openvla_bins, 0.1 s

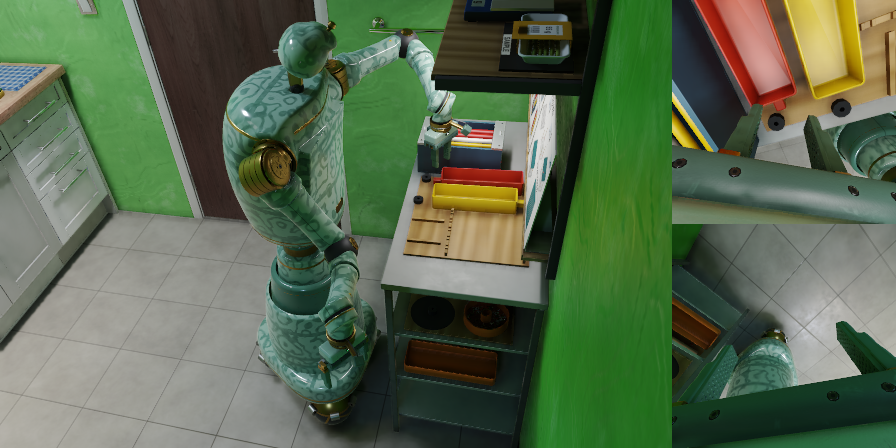R 26 365 1506, 10 75 65, -76 48 -44, 110. L 338 -207 1921, 12 75 65, -72 51 -46, 47. Base. Camera 1255, -10 -75 -65

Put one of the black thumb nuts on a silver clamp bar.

128 128 128 128 128 128 255 114 142 126 126 113 114 110 128 128 128
